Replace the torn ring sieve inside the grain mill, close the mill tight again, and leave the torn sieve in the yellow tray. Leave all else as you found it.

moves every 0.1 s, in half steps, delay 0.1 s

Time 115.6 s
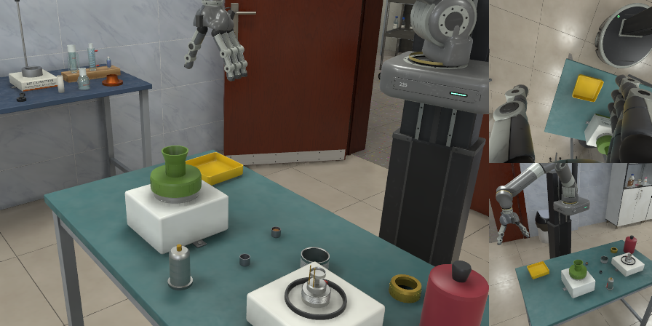C524 R476591628500600500582500442152t500408676i530590678m500590678r470590678e542479568

hold
R499500491500508500500
R497502475500520500500
R496502457500534500500
R495502444500544500500
R493502439500548500500
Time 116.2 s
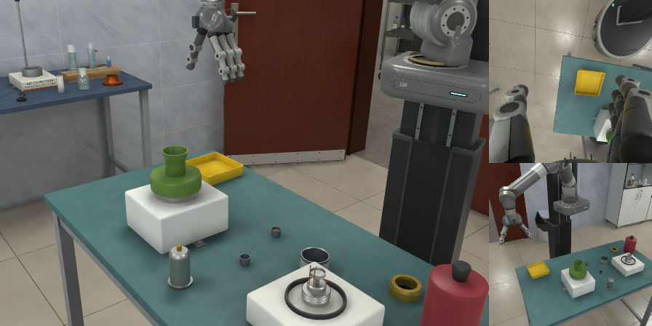C524 R475591621500600500569500428152t500408676i530590678m500590678r470590678e542480563

R495504444501546498500e486532419
R496504453501538498500e472560398
R494504457500532500500e471578395
R496502462500532500500e475590403
R496502462500532500500e475602414
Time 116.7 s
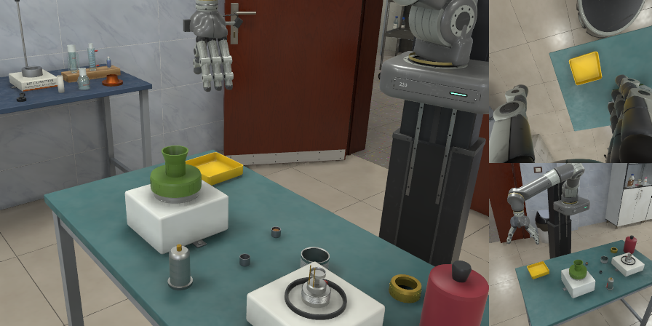C524 R473592607500600500536500407152t500408676i530590678m500590678r470590678e537491540

R495502459500530500500e479614420
R494504461500530500500e482622432
R496504462498530499500e484630448
R497504464498530499500e487634464
R497504464498530499500e491630479
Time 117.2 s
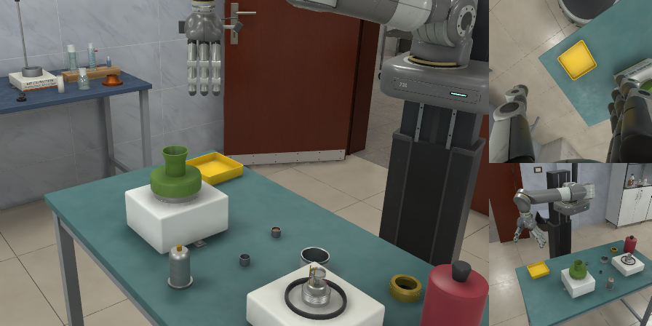C524 R472592596500600501506501400152t500408676i530590678m500590678r470590678e533522519

R496506462498530499500
R496506462498532499500e499614502
R498504458498536499500e502620512
R496506453498542499500e507606514
R494506450496544498500e507576514
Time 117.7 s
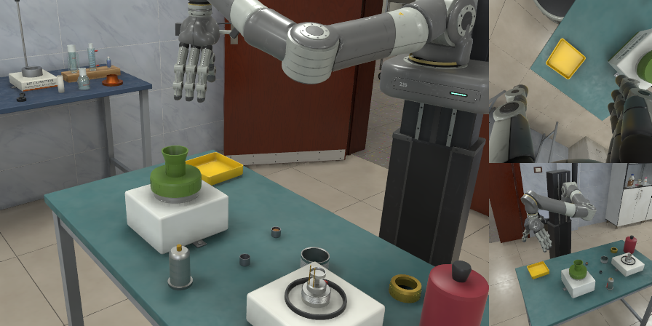C524 R471592584500600501473501404152t500408676i530590678m500590678r470590678e533556515

R497506464496532498500e505542509
Re500512504
R502500501
R501500503
hold
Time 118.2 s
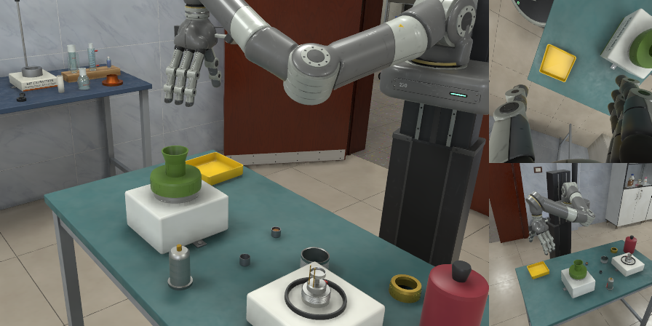C524 R470593578500600500456500410152t500408676i530590678m500590678r470590678e534567517

R500500500500502500500t500501500i500499500m500499500r500499500
R502500501t500503502
Rt500501500
Rt500504502i500498501m500498501r500498501
Rt500510503i500495502m500495502r500495502
R501500503t500515505i500492503m500492503r500492503
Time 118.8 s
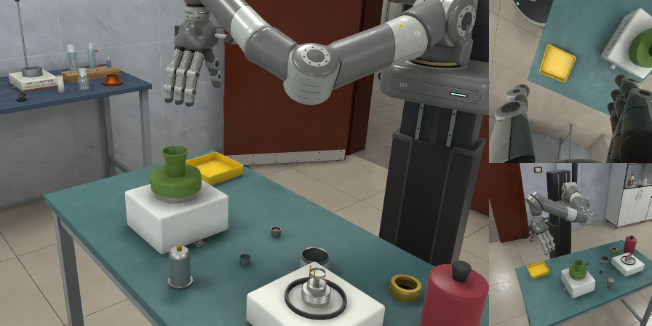C524 R470593578500600500455500410152t500410677i530589678m500589678r470589678e534567517

hold
R500500500t500493497i500504498m500504498r500504498
R499500491500490500500t500488495i500506497m500506497r500506497
R498500478500476500500t500497495i500497497m500497497r500497497
R496500457499454502500t500506497i500491499m500491499r500491499
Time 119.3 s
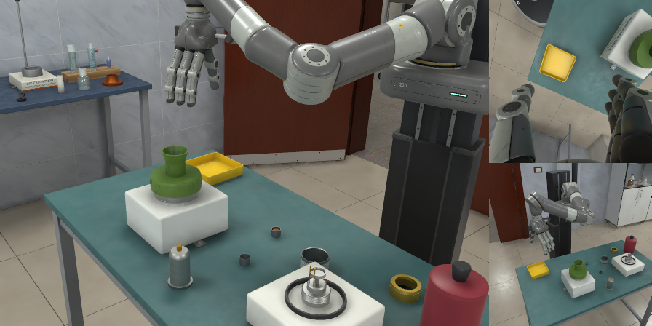C524 R470593578500600500458500409148t500415679i530586679m500586679r470586679e535567517

R493500439500432500500t500509499i500489500m500489500r500489500
R490500418500414500500t500509499i500489500m500489500r500489500
R488500402500404500500t500507500i500489500m500489500r500489500e538458440
R487502395502404501500t500506500i500489500m500489500r500489500e542458439
R487504393502410501500t500502500i500502500m500502500r500502500e540472449
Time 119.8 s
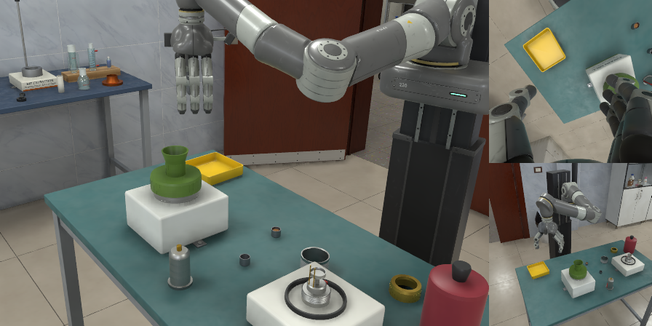C524 R467593556500600500535500406120t500425676i530569678m500569678r470569678e544559502

R488508396500418500500t500497500e536484461
R487510395499424502500t500498500
R488520398499430502500t500499499
R489532400500438500500
R490550418500450500500
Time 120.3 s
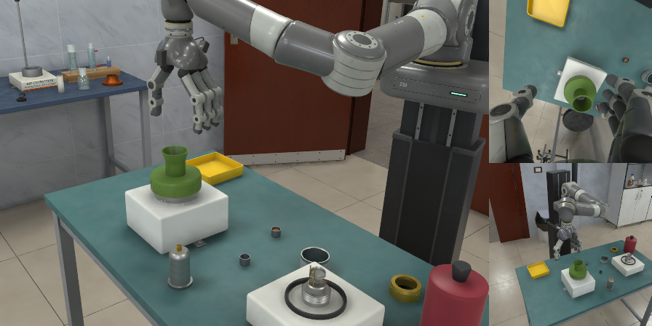C524 R464596529500600500587500451124t500425676i530572678m500572678r470572678e552556494

R492568441500460500500
R497576466497476501500
R499578482e511564509
R500568496
R499556502
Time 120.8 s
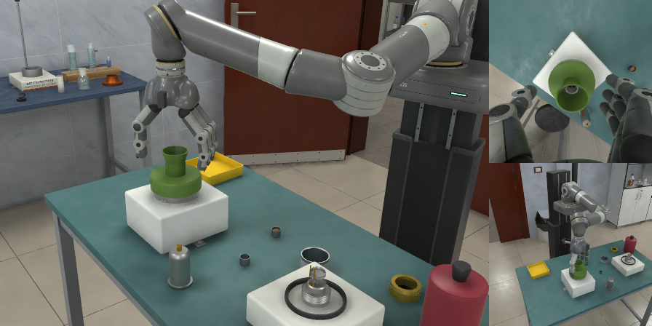C524 R462616514500600500598500481124t500425676i530572678m500572678r470572678e556570493

R499540502
R499528502t500503501i500499500m500499500r500499500
R500514500t500512501i500491500m500491500r500491500
R502504501t500513500i500489500m500489500r500489500
Ri500489500m500496500r500489500
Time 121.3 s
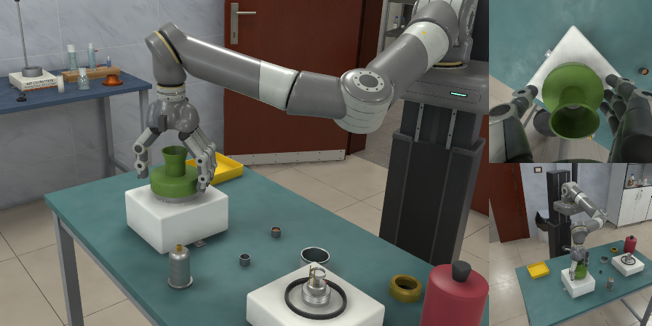C524 R462625514500600499598500480115t500431676i530568678m500569678r470568678e557575494

Ri500489500m500503500r500489500
Rt500492500i500489500r500489500
Rt500500501i500498500m500495501r500498500
Rt500514501i500493500m500488501r500493500
Rt500529500i500486500m500482501r500486500
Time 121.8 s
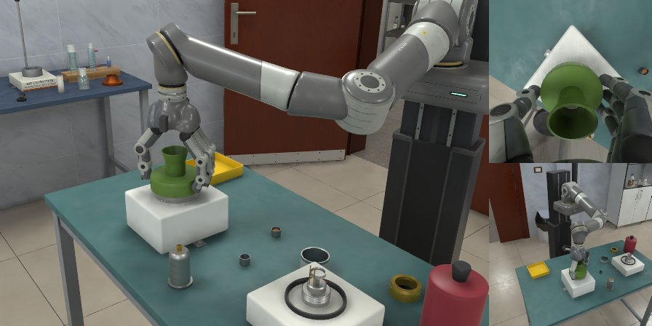C524 R463625514500600499598500480115t500432676i530559678m500570678r470560678e558575494

Rt500528499i500485500m500483501r500485500
Rt500529498i500481499m500479500r500481499
Ri500481499r500481499
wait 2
R497498501500482500500
R496498500500458500500e496490498
